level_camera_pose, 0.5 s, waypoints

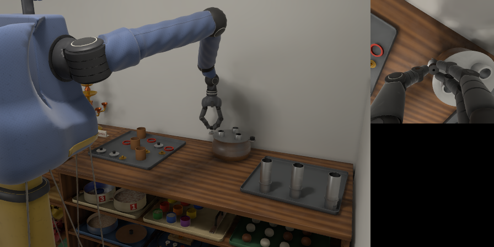R 144 667 1916, 1 100 1, 100 -1 0, 14, tips 0 -18 176, 15 19 177, -15 18 178. Base. Camera 823, 0 32 95, 100 1 0
R536667729501600501600499500014t500500500i500500500m500500500 B500500500

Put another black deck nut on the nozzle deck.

R536669729501600501600499500000t500513494i500490496m500488496
